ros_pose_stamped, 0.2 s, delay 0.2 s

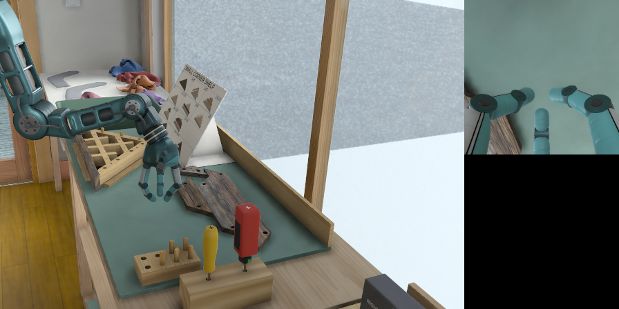R 429 -203 107, -2 1 -100, -69 73 2, 21, tips 0 -19 153, 17 10 152, -16 9 152. Base. Camera 99 -1331 725, 39 83 -39, 91 -41 4
pose: {position: {x: 0.4290, y: -0.2027, z: 0.1071}, orientation: {x: 0.370, y: -0.929, z: -0.009, w: 0.010}}
gripper: {position: 0.0214}
thumb: {thumb_x: 0.0000, thumb_y: -0.0190, thumb_z: 0.1527}
index: {index_x: 0.0166, index_y: 0.0096, index_z: 0.1523}
middle: {middle_x: -0.0163, middle_y: 0.0094, middle_z: 0.1524}
base: {forward: 0.0000, left: 0.0000, turn_left: 0.000}

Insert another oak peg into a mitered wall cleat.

pose: {position: {x: 0.4154, y: -0.3218, z: 0.1112}, orientation: {x: 0.295, y: -0.956, z: -0.002, w: 0.001}}
index: {index_x: 0.0165, index_y: 0.0100, index_z: 0.1523}
middle: {middle_x: -0.0165, middle_y: 0.0098, middle_z: 0.1525}
